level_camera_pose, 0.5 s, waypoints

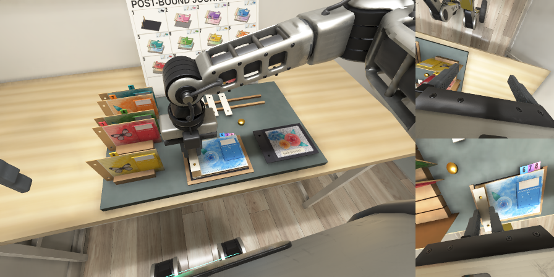R -40 397 247, 0 100 0, 98 0 21, 21. L -324 252 87, 0 100 0, -96 0 -26, 110. Base. Head -15 54. Camera 1252, 0 81 58, 100 0 0
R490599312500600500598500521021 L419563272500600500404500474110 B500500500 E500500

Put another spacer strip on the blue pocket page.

R490601312500600500598500521000 E501500
